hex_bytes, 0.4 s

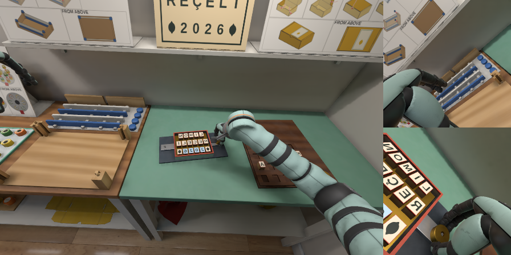R 128 481 416, 0 100 0, -14 0 99, 26, tips 13 20 105, 20 58 105, 5 58 105. L -353 181 273, 0 100 0, 13 0 -99, 81, tips 13 10 103, 18 -89 104, 3 -90 105. Base. Camera 509, 2 70 71, 100 -3 0

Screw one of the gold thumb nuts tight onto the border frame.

805803802800800800F0582395E7647EB7527C17F27587B7800800800800800800000800800800800800800800800800800800800
